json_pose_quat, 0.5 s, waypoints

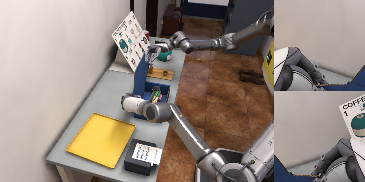R 676 -186 187, 24 83 -51, 96 -28 0, 0, tips 17 44 134, 26 58 135, 7 59 136, -11 47 60. L 688 119 185, 18 -85 -50, -98 -21 0, 0, tips 17 -43 134, 26 -57 135, 6 -59 135, -11 -47 60. Base. Camera 480 854 875, 19 -74 -65, -97 -24 0
{"right": {"position": [0.676, -0.186, 0.187], "rotation": [0.297, -0.694, -0.521, -0.398], "gripper": 0.000, "thumb": [0.017, 0.044, 0.134], "index": [0.026, 0.058, 0.135], "middle": [0.007, 0.059, 0.136], "ring": [-0.011, 0.047, 0.060]}, "left": {"position": [0.688, 0.119, 0.185], "rotation": [0.315, 0.675, -0.544, 0.386], "gripper": 0.000, "thumb": [0.017, -0.043, 0.134], "index": [0.026, -0.057, 0.135], "middle": [0.006, -0.059, 0.135], "ring": [-0.011, -0.047, 0.060]}, "base": [0.000, 0.000, 0.000]}

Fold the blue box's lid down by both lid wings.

{"right": {"position": [0.659, -0.181, 0.188], "rotation": [0.218, -0.779, -0.381, -0.448], "thumb": [0.017, 0.057, 0.130], "index": [0.025, 0.053, 0.133], "middle": [0.007, 0.050, 0.132]}, "left": {"position": [0.672, 0.117, 0.186], "rotation": [0.238, 0.765, -0.406, 0.440], "thumb": [0.018, -0.055, 0.130], "index": [0.024, -0.051, 0.133], "middle": [0.006, -0.053, 0.132], "ring": [-0.011, -0.046, 0.061]}}
